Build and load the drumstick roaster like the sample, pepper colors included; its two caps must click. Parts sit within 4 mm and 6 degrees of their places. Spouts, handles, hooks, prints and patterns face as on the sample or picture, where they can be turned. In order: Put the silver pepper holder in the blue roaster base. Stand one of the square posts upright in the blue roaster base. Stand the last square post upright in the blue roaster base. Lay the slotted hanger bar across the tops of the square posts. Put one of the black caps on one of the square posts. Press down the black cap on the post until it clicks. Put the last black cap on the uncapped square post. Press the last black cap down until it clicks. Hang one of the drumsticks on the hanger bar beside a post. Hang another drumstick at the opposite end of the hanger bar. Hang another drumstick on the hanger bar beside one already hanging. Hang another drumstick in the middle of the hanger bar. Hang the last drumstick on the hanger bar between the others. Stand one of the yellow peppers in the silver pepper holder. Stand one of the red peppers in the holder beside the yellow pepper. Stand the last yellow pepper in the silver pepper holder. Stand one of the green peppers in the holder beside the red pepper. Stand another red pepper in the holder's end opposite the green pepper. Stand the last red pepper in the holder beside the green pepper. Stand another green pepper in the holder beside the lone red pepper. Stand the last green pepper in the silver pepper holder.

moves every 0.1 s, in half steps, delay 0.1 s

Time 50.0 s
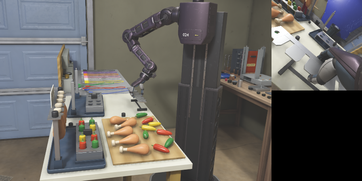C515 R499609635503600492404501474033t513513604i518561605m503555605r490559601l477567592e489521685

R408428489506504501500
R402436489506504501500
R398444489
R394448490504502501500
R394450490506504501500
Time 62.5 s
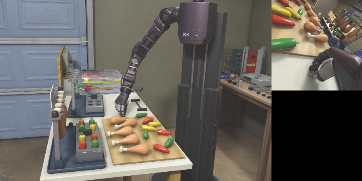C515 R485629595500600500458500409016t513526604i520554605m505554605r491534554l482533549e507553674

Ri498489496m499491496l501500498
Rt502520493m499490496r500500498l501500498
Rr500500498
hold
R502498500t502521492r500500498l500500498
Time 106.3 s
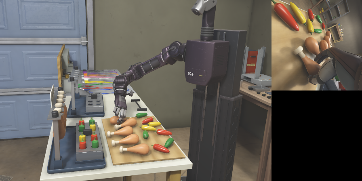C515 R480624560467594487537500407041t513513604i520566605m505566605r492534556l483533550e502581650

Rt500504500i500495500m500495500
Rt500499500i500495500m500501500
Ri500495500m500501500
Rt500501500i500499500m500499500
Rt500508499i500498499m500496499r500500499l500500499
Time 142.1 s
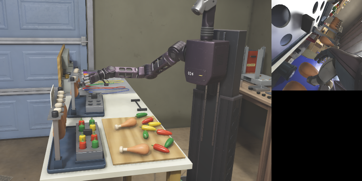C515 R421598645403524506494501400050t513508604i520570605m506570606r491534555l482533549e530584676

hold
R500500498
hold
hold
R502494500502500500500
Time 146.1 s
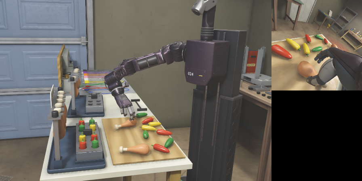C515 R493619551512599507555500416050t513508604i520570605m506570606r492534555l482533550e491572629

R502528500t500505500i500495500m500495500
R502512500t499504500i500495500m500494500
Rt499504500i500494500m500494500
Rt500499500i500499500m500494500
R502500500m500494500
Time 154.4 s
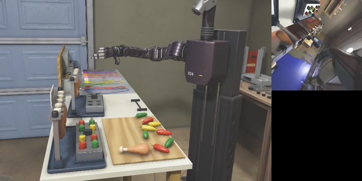C515 R443546626400505496504500400050t512508604i520570605m505571605r492534556l482533550e536554691

R516456487e506430509
Re505432507
Re507308484
Re505340483
Re502350481
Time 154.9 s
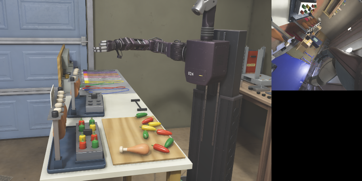C515 R444542625400505495505499400050t512508604i520570605m505571605r492534556l482533550e537543692

Re502350481
Re502348481
Re502348481
Re502348481
Re502348481
Re502346481
R501500496e502346481
Re502344481
Re502344481
Re502344481
Re502344481
Re502344481
Re502344481
Re502344481
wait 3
R498500492500498498500
R495502485497496496500
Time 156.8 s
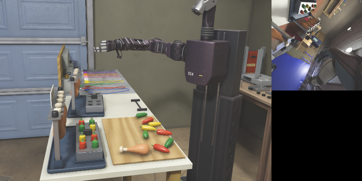C515 R444543625400505495505499400050t512508604i520570605m505571605r492534556l482533550e537543692

R488504470495494493500
R483506454491492487500
R477508437486490482500
R476512421484486479500
R475514405480482473500
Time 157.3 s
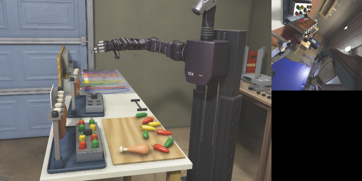C515 R439545612402516486512489401050t512508604i520570605m505571605r492534556l482533550e526542687

R476520389477480468500
R479528372474480460500
R486534356473480454500
R494544346474480450500
R503558338479480445500
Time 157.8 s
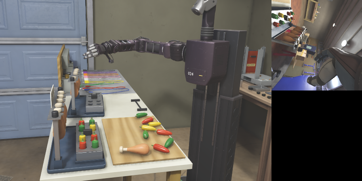C515 R435553580417543464520462410050t512508604i520570605m505571605r492534556l482533550e504543670

R511576337488482439500
R523594338500486437500
R538606342510490435500
R552612347518492437500
R567612352525492438500
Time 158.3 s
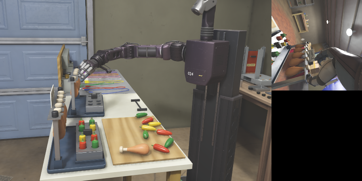C515 R442577540455578457506455411050t512508604i520570605m505571605r492534556l482533550e487551639

R582606359527492442500
R596594367526494446500
R608582373523496451500
R615570382521498453500
R620560395520498457500
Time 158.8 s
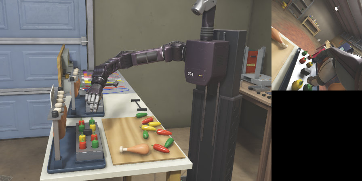C515 R464600510495596473495473404050t512508604i520570605m505571605r492534556l482533550e487559604

R618550407519498462500
R617542420520498468500
R609534434519498472500
R597528446516498477500
R582522459513500481500
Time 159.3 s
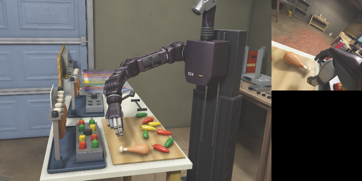C515 R495612489527596491491493401050t512508604i520570605m505571605r492534556l482533550e497564581

R567514468511500486500
R549508480508500490500
R532504488505498493500
R513502495
R504500499500500500500
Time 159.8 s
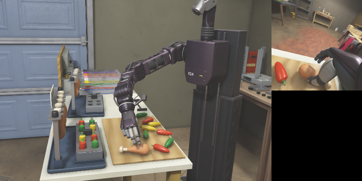C515 R505614484535594497491500400050t512508604i520570605m505571605r492534556l482533550e502565574

hold
hold
hold
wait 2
R505498503
hold
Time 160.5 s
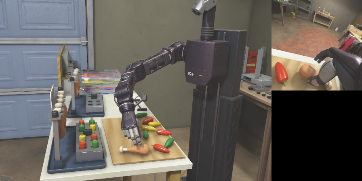C515 R506614485535594497491500400050t512508604i520570605m505571605r492534556l482533550e502565574

hold
hold
R502512500
R502528500
R502540500
R502542498t500506500i500495500m500495500
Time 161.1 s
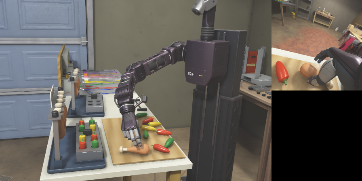C515 R506619485535594497491500400050t512508604i520570605m505571605r492534556l482533550e503568574

R502536500
R502526500i500495500m500495500
Rt500504500i500495500m500495500
Rt500500501i500498500m500495500
R502500500t500499500i500501500m500494500
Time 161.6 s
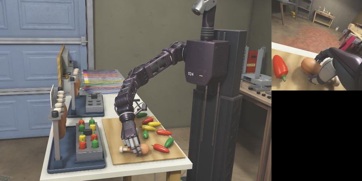C515 R506624485535594497491500400039t512513604i520565606m505563606r492534556l482533550e506571573

Ri500501500m500494500
Rt500502500i500498500m500499500
Rt501508500i500496500m500498499r500500499l500500499
Rt501507500m500499499r500500497l500500498
hold
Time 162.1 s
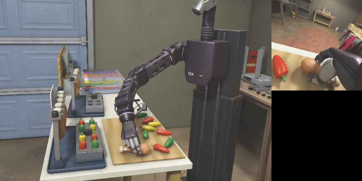C515 R506624485535594497491500400037t513513605i520564606m505561606r492534555l482533550e506571573

Rt500506499i499497499m500497499l501500498
R502496500t500507499i499496499r500500498l501501498
R502478502r500500498
R498458509t500508499i500495500m500496499r500500498l500500498
R483438536500498508500r500500498l500500498
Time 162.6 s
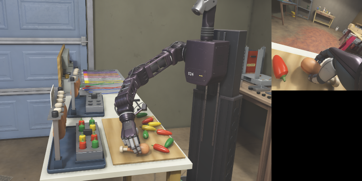C515 R505621485535594497491500400036t512514605i520564605m505561605r492534551l483533546e504569574

R467432570502494518500t501509499m500495499r500500498
R451440601502490530500t501510499i499495499l500501498e426446602
R444460619502488540500t501511499i499494499r499501498
R440474630503486546500t501512498m500495498
R440480630501486547500l500501499
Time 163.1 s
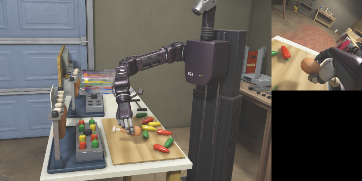C515 R494610506513599499497499400035t512514605i520563606m505560605r492534549l482534544e488558599

R438484630501486547500r500501499
R438486630499486547500
R438486632499486547500e498472635
R440486630497486547500
R438486630495486548500
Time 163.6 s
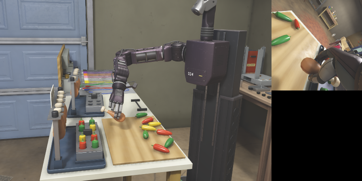C515 R475606541469595496510499401035t512515605i520563606m505560605r492535548l482535543e486552631

R438488632495486548500
R438488630495486546500
R440488630493486546500
R438488630491486547500
R436490631491486547500
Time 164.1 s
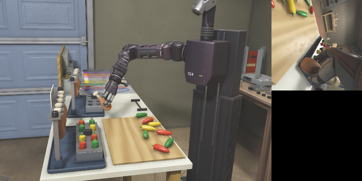C515 R458602573435575485523499403035t512515605i520563606m506560605r492535548l482535543e499548663

R436490631488486545500
R434490629488488545500
R434490629487488545500
R431490626484488544500
R425490615485488540500
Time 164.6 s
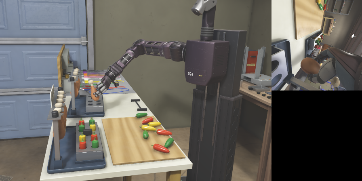C515 R443599602416546471533500405035t513515605i520563606m506560605r492535548l482535543e512543678

R421492595488488533500
R429494555492492522500
R445496523496498511500
R468496502
hold
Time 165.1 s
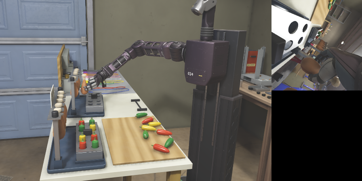C515 R425598619411526463539500408035t513515605i520563606m506560605r492535548l482535543e507546673

hold
hold
hold
hold
R501498496
hold
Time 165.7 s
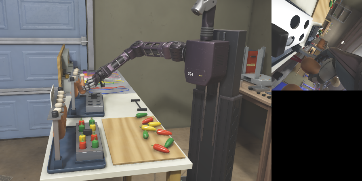C515 R425597619411526463538500408035t513515605i520563606m506560605r492535548l482535543e507546673

hold
R502498498
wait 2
R489494498502498500500
R477492496504498499500t499511498i500494499m499496500r500501499
R468492494504500499500
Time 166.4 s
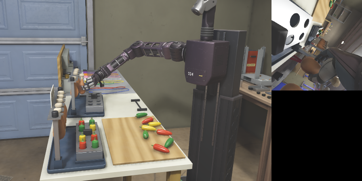C515 R423597619411527462539501408035t513515605i520563606m505560605r492536547l482535543e506547672

R466496494
R468498494
R473500495
R483502495
R491506496
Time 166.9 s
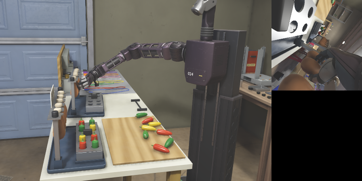C515 R415597618411527463539502408035t512515604i520563606m505560606r492536547l482535543e501549666

hold
hold
R502498500
hold
hold
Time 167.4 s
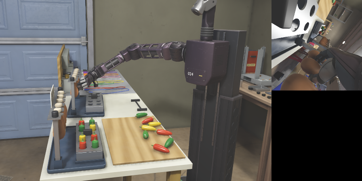C515 R415598618411527463539502408035t512515604i520563606m505560606r492536547l482535543e501550666

R502498498t501509499i499495499
Rt500504500i500498500m500498500
Rt500499500i500501500m500501500
Rt500497500i500503500m500503500
Rt500496500i500505500m500505500
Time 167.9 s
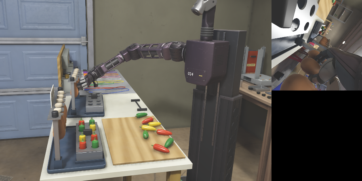C515 R415598617411527463539502408038t512513605i520565606m505562606r492536547l482535543e501550665

Rt500495500i500505500m500508500r500498502l500499501
Ri500503500r500498503l501498503
Rt500498500r500498506l500498504
Ri500499500m500501499
R515500505t501500500
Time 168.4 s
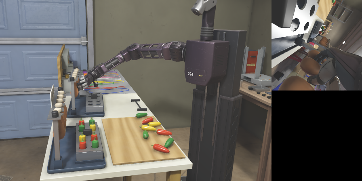C515 R415598617411527463539502408048t512509605i520569606m505569606r492534553l482533547e501550665

R531500512t501503500i500496500m501496500r500500503l500500503
R556496515t501505500i500495500m501495500
R574490516i500495500m500495500r500500502
R588478503t500504500
R589466487i499497499m500498499l501500500
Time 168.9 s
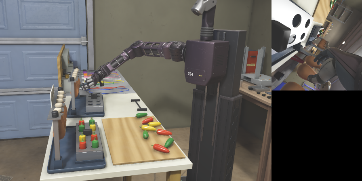C515 R428596621411527464538502408038t513513605i520564606m505564605r492534555l482533550e510544676

R577464477i500499500m500499500
R555470479t500501500
R530482486i500501500
R513494493t500501500
hold
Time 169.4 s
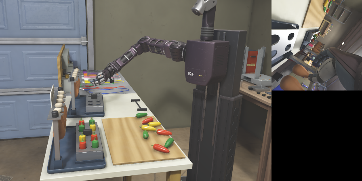C515 R440590617411527464538502408036t513515605i520563605m505563605r492534555l482533550e518540682

hold
hold
R501500496
R497504482498504492500
R489512455491510477500
R486524419486516458500
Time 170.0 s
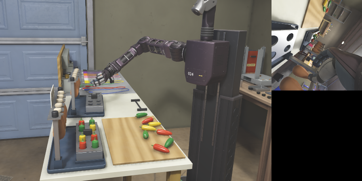C515 R439592612413535466534495406035t513515605i520563605m505563605r492534555l482533550e516541681

R495542381479522437500
R519564349477526413500
R557582326479526392500
R608592314484522375500e433564407
R661590315494518365500e444578401
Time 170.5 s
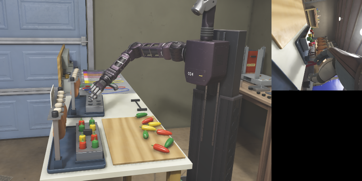C515 R453612572462587470495465406035t513515605i520563605m505563605r492534555l482533550e499551663

R706572333503510361500e460586402
R723540358511500367500e474580407
R712508397514492383500e489574421
R682488430516488403500e499566435
R635478459513486430500e503548455
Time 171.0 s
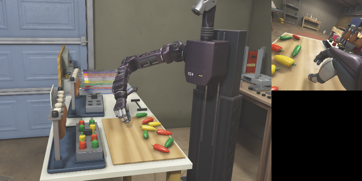C515 R505618545554582481474495404035t513515605i520563605m505563605r492534555l482533550e493571642

R580482480508490460500e503526473
R533492493503496483500
hold
R500500500
hold
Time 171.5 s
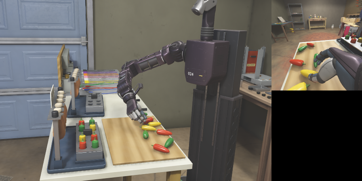C515 R512616543565575484477500403035t513515605i520563605m505563605r492534555l482533550e494574638

hold
hold
hold
R500500502
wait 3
R502514500
R502528498500498500500
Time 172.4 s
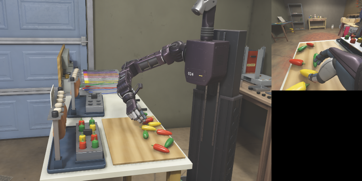C515 R512617544565575484477500403035t513515605i520563605m505563605r492534555l482533550e494574639

R502540498
R504542499
R504536499
R502524500t500506500i500496500m500495500
R502512500
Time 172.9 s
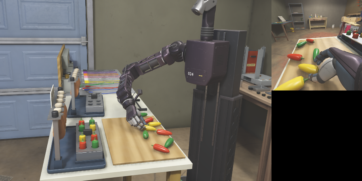C515 R512626543565575485478500403034t513516605i520562605m505562605r492534555l482533550e496579637

Ri500496500m500495500
Rt500505500i500496500m500495500
Rt500505500i500496500m500495500
Rt499500500i500496500m500495500
Rt500503499i500499500m500498499
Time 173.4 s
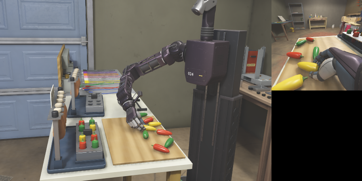C515 R512626544565575485478500403023t513522605i520557605m505556606r492534555l482533550e496579637

Rt500508497i500498499m500498498r500500498l500500499
R502496500i500499500l500500498
R500478500t500508498i499497499m500496499r500500497
R495458505502500502500l500500498
R474438525502502512500t501506499i499496499r500500498l500500498
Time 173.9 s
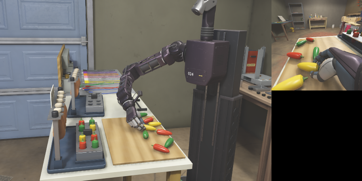C515 R512623544565575485478500403021t513523604i520557605m505556605r492534553l482533548e495577638

R451428552504506522500r500500498
R428432577507510537500
R416448592512512549500
R409462597515514554500r500501499l500501499
R409468599517514556500
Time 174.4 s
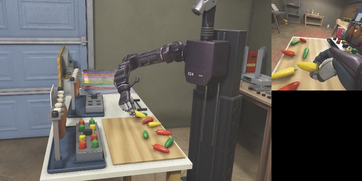C515 R493609563536593487469499405022t513522604i520557605m505556606r492534551l482533546e496560655

R409472599517514556500
R409474597519514555500
R407476598519514555500
R407476598521514555500
R407476598523514555500
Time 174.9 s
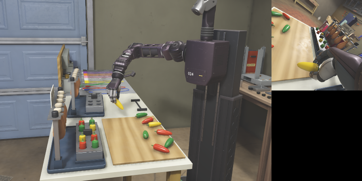C515 R468603588488599501459496409022t513522604i520557605m505556606r492535550l482534545e504545670

R405476598525514554500
R405478596525514552500
R407480596525514552500
R410490591524512548500
R419504583520510541500
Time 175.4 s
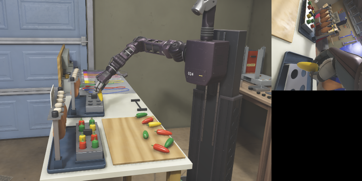C515 R446598611452585522451494413022t513522604i520557605m505556606r492535550l482534545e510538676

R444522556513508526500
R471534528507504513500
R489526508
R498512500
hold
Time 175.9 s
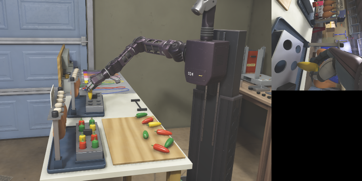C515 R435602622440574530449493414022t513522604i520557605m505556606r492535550l482534545e509540675

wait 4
R502498498
hold
hold
R504518499507500503500
R504538501511500506500
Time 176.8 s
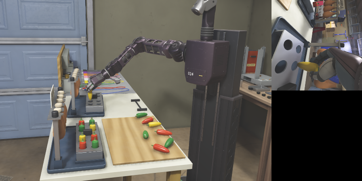C515 R435605622439573532449495414022t513522604i520557605m505556606r492535550l482534545e509540675

R504554501509500506500
R502554500505500505500
R502546500
R502536498
R502520498
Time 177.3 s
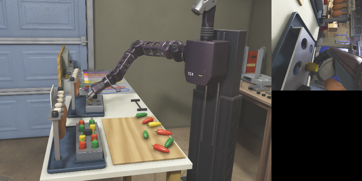C515 R435615622437570535449496414022t513522604i520557605m505556606r492535550l482534545e506546672

hold
hold
hold
hold
Rt500503500i500498500m500498499
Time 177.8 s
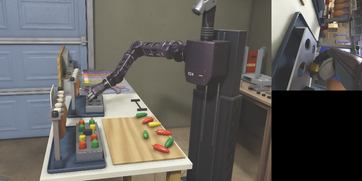C515 R435616622437570535449496414022t513522604i520557605m505556606r492535550l482534545e506546672

Rt501500500i500500501m500499500
Rt500498500i500502500m500502500
Rt500496500i500505500m500505500
Rt500494500i500506500m500508500r500500501l500500501
Ri500504500r500500502l500499503
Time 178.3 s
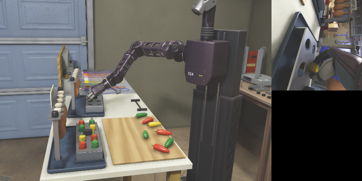C515 R435616622437570535449496414032t513517605i520562606m505562606r492534551l482534546e506547672

Rt500497500
Rm500501500r500500502l500499503
R504488497m500499500
R509470494r500500502
R526456475500500498500l501500501
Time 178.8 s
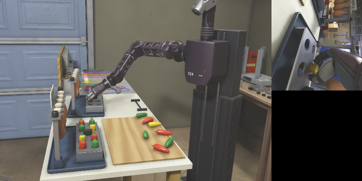C515 R436613621437570535449497414035t513515605i520563606m505563606r492534554l482533549e506545672

R545450446497500494500r500500502
R563458416493500487500
R573472396487502476500
R577488385481502467500r500499501
R578498381478500461500e465536456
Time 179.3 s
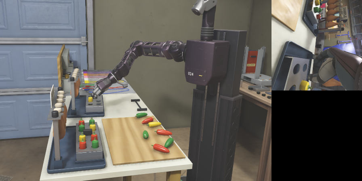C515 R451606601449581529448497415035t513515605i520563606m505563606r492534555l482533550e504548669

R576500381478500461500e463538448
R578500381478500461500e461538438
R578502381478500461500e462538432
R578502381476500462500
R576502381476500462500
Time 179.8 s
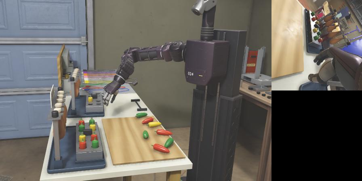C515 R473607568482598510447498415035t513515605i520563606m505563606r492533556l482533550e494557653

R577504383476502462500
R577504383476502462500
R577504383476500462500
R579504383476500462500
R579504385476500462500e500538414
